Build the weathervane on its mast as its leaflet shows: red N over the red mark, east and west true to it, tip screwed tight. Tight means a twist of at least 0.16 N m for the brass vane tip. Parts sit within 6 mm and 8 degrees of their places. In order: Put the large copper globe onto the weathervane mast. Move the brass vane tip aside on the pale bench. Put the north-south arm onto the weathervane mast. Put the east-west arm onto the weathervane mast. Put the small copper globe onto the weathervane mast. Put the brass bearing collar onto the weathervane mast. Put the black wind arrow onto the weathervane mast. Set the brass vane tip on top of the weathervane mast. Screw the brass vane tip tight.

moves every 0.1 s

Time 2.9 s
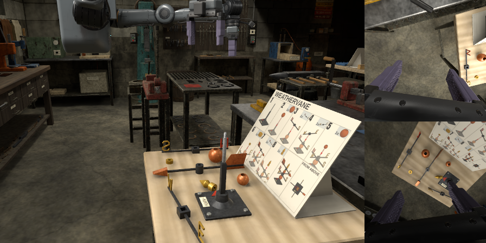C517 R519510487502600500582498443094e447428463 L562529602504600494475495403094e481482631

hold
B500502504
B501506515
B503512529
B504518542
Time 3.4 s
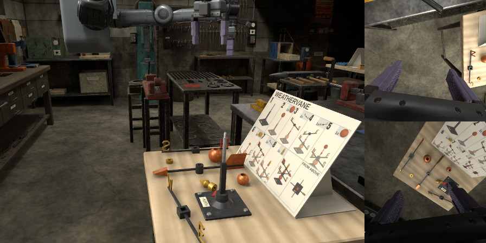C517 R524510499502600500586498448094e452428468 L560529616504600494481495402094e479482638

B503522554
B502526562
B503529568
B504530571
B505529572
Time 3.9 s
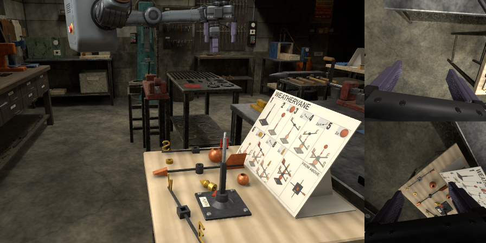C517 R539510549502600501596498472094e476427499 L544528671506600495506495400094e461482670

B505528568
B504526562
B504522553
B503517542
B502511529
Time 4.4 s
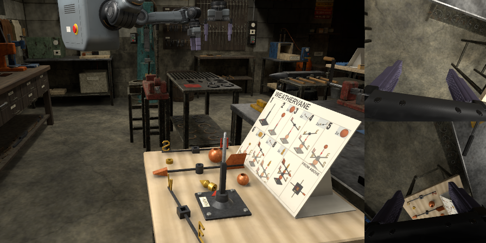C517 R542510591502600501600498492094e491427532 L522528712507600496526495404094e438482695

B501505514
hold
hold
hold
hold
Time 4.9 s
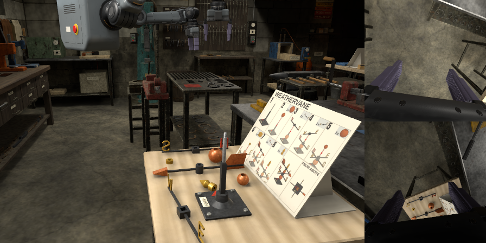C517 R542510593502600501600498493094e492428535 L520529714506600496527495404094e436482697

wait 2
R500501500 L500501500
R500505500e500505500 L500505500e500505500
R500513500e500513500 L500513500e500513500
R500521500e500520500 L500521500e500520500
R500525500e501523500 L500525500e500524500
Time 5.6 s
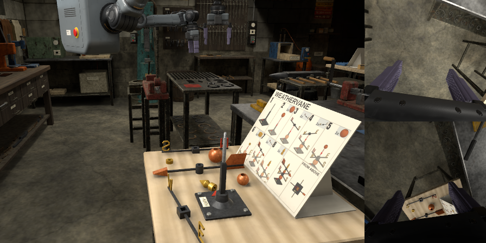C517 R542516593502600502600498493094e492433535 L520534714506600496528495404094e436487697

R500526500e502523499 L500526500e500524500
R500521500e501520499 L500521500e500521500
R500517500e499518500 L500517500e500518500
R500518500e499519500 L500518500e500518500
R500517500e499519500 L500516500e500517500
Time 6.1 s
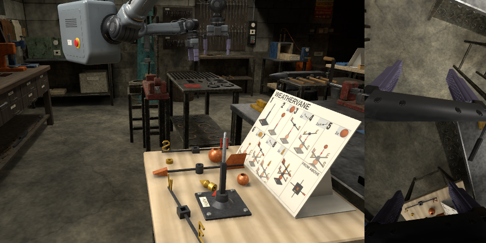C517 R542528593502600502600498493094e492444535 L520546714507600497528495404094e436499697

R500509500e498513501 L500509500e500512500
hold
hold
hold
hold
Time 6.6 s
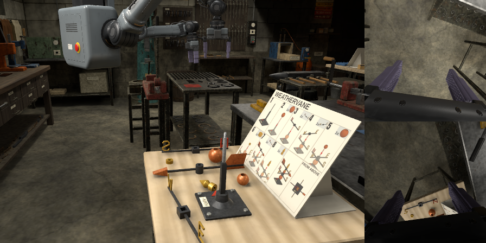C517 R542530593502600502600498493094e492448536 L520548714507600496528495404094e436502697

R499501499500500500486
R499502497501502500500
R499504494502505500500
R498508487503508500500e495507483
R497511481504511499500e490508476
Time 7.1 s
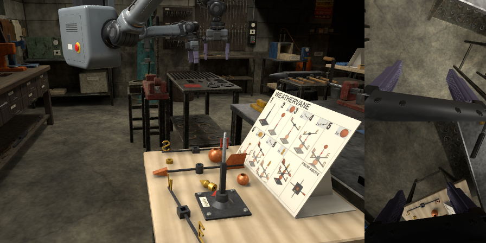C517 R541532590502600504599498486080e491450531 L520548714507600496528495404094e436502697

R496513478505515499500e489517467
R495515475506517499500e489524463
R495516474506517498500e485524463
R495516474506517497500e481523465
R495516474506517497500e478521468
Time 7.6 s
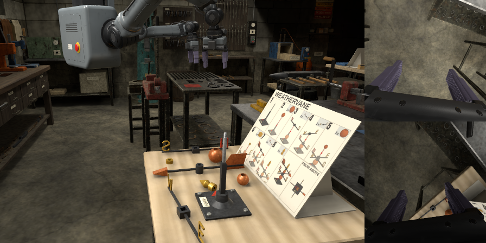C517 R538540576509599514590498456080e483461512 L520548714507600496528495404094e436502697

R495516474506517497500e475516473
R496516475506517497500
R495516474505518496500
R495516473505517495500
R496516474505517495500
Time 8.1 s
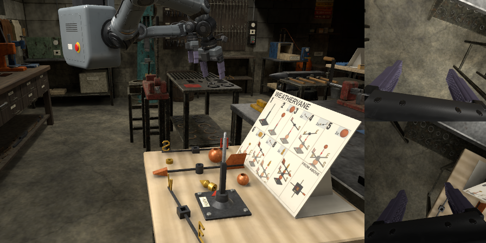C517 R536549562522596520570499429080e466467499 L520548714507600496528495404094e436502697

R496516474504518495500
R496516474504517495500
R495516474504517495500
R495516473503517494500
R496517473503517494500
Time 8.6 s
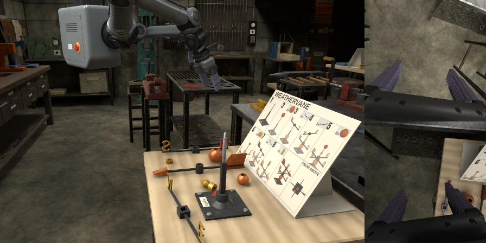C517 R533558548538591517543499410080e451468494 L520548714507600496528495404094e436502697

R496517474503517494500
R496516474502518493500
R495516474501518493500
R495517474501517493500
R496517475501517493500
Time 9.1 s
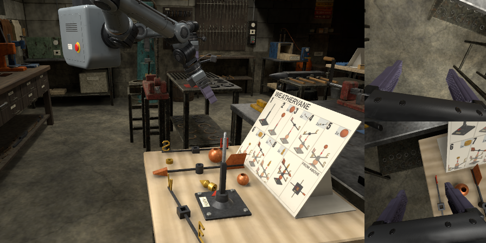C517 R531568533553585505510500401080e440471492 L520548714507600496528495404094e436502697

R496518474500517494500e494504498
R496518474500517494500
R496518474499517493500 L500500500
R496518475499517493500
R495519476498517493500
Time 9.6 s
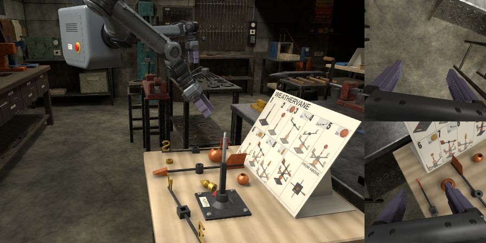C517 R528578519562577486477500403080e438476490 L520548714507600496528495404094e436502697

R496519476498518494500
R496520477498518494500
R496521479497517494500
R496520483497515495500e514520496
R497518486497513495500e514519497
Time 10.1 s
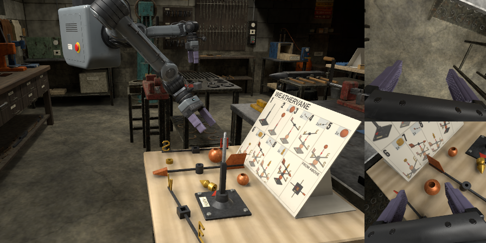C517 R526589507562569462447500415080e444486488 L520548714506600497528495404094e436502697

R498513490498509497500
R499508494498506498500
R500504497
hold
hold
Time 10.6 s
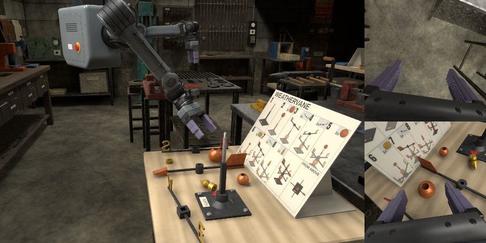C517 R525593504560565454439500421080e448490488 L520548714506600497528495404094e436502697

hold
R501503499
R503508498
R507515496
R510521495
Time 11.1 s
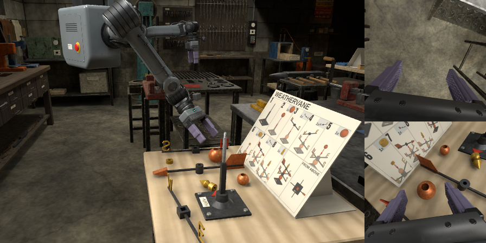C517 R527598502560565454439500421080e452491488 L520549714506600497528495404094e436502697

R511525494501500501500e521512503
R511526494e521515504
R509523494e526509507
R508519494e528503509
R507516495e525503509
